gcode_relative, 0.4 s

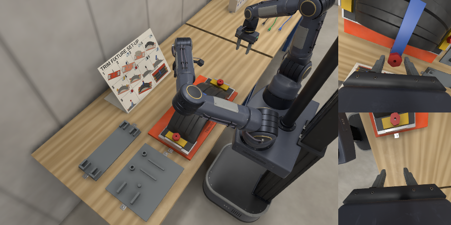R 349 -261 212, 0 0 -100, 100 -9 0, 50. L 504 119 186, 0 0 -100, -27 96 0, 55. Base. Camera 66 834 1046, 35 -48 -80, -81 -58 -1

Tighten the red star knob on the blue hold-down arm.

T2 G91 G1 X-0.1 Y0.2 Z14.6
